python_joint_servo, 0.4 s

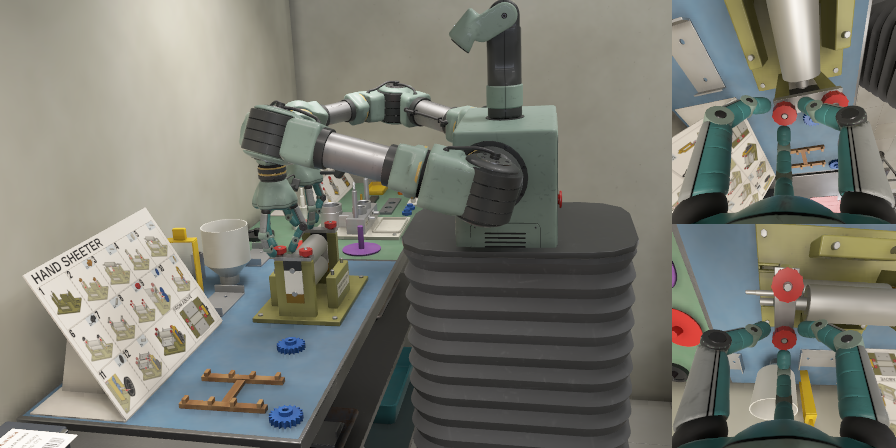R joints 102 46 -99 101 -116 107 137, 504 -256 169, 0 0 -100, 46 89 0, 37, tips 0 -26 146, 23 13 147, -23 13 147. L joints 107 2 -106 81 -99 93 -116, 504 -55 170, 0 0 -100, -95 -31 0, 36, tips 0 27 147, 22 -13 146, -23 -13 147. Torso joints 388. Base. Camera -51 1418 669, 27 -92 -28, -96 -26 -7
right.servo_j([1.773, 0.809, -1.721, 1.756, -2.031, 1.867, 2.386])
right.gripper.move(0.037)
right.move_thumb(0.000, -0.026, 0.146)
right.move_index(0.023, 0.013, 0.147)
right.move_middle(-0.023, 0.013, 0.147)
left.servo_j([1.859, 0.040, -1.858, 1.407, -1.726, 1.616, -2.020])
left.gripper.move(0.036)
left.move_thumb(0.000, 0.027, 0.147)
left.move_index(0.022, -0.013, 0.146)
left.move_middle(-0.023, -0.013, 0.147)
torso.move(0.388)
base.move(0.000, 0.000, 0.000)

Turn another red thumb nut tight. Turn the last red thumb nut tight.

right.servo_j([1.837, 0.799, -1.817, 1.756, -1.958, 1.794, 1.435])
right.gripper.move(0.036)
right.move_index(0.022, 0.013, 0.147)
left.servo_j([1.838, 0.050, -1.823, 1.414, -1.770, 1.648, -1.034])
left.move_index(0.022, -0.012, 0.146)
